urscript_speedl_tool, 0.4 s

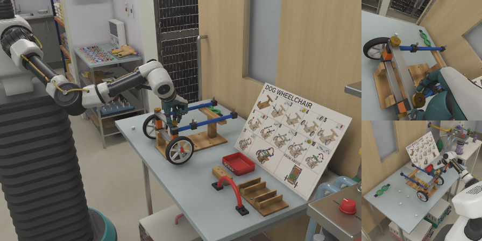R -55 562 1205, 0 100 0, 41 0 91, 35, tips 15 22 124, 24 72 125, 6 72 125, -10 40 66, -21 39 59. Base. Camera 734, -2 42 91, 100 5 0

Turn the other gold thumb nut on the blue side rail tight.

speedl(in_tool([-0.002, 0.005, 0.002, -0.01, 0.01, -0.51]), a=5)
rq_move(194)
set_thumb([0.000, 0.008, 0.000])
set_index([0.000, -0.005, 0.000])
set_middle([0.000, -0.009, 0.000])
set_ring([0.000, 0.000, 0.000])
set_little([0.000, 0.000, 0.000])
set_base([0.000, 0.000, 0.000])
